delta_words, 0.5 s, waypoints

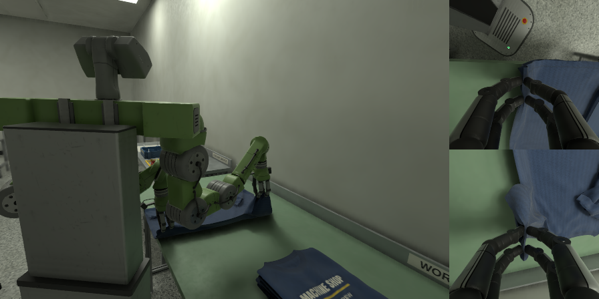R 192 459 1073, 11 99 12, -31 -8 95, 0, tips 19 -4 147, 18 11 147, -18 7 147, -18 -9 147. L -233 545 904, 8 100 4, -50 0 87, 0, tips 18 5 147, 18 -11 148, -18 -7 148, -18 8 147. Base. Camera 1435, 1 22 98, 100 -3 0

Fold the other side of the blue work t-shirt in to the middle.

R left 31 up 23 away 54 tipaway 1 ccw 8 tipright 2t500536472i500451461m500453459r500549459 L left 11 up 8 away 18 tipaway 1 tipright 2t500464473i500551459m500550457r500452460 B500500500
